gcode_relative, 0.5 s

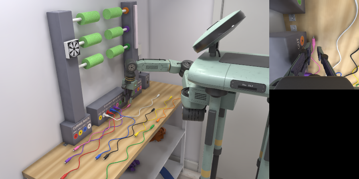R 690 -113 61, 12 -2 -99, -99 -1 -12, 19. Base. Camera -66 1091 753, 46 -79 -40, -87 -49 -3

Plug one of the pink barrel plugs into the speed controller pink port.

G91 G1 X4.1 Y1.4 Z-24.5
